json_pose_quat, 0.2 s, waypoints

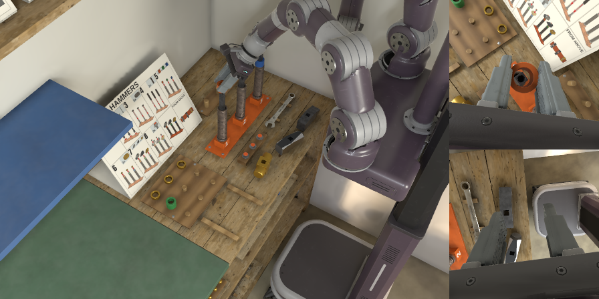R 257 -282 256, 0 -16 -99, -100 -8 1, 46. L 530 40 308, 42 41 -81, 71 -71 0, 31. Base. Camera -85 1026 1452, 32 -53 -79, -85 -53 1
{"right": {"position": [0.257, -0.282, 0.256], "rotation": [0.060, 0.733, -0.676, 0.055], "gripper": 0.046}, "left": {"position": [0.530, 0.040, 0.308], "rotation": [0.117, -0.879, -0.364, -0.285], "gripper": 0.031}, "base": [0.000, 0.000, 0.000]}

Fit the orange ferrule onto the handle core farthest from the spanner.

{"left": {"position": [0.530, 0.040, 0.301], "rotation": [0.117, -0.879, -0.362, -0.287], "gripper": 0.000}}
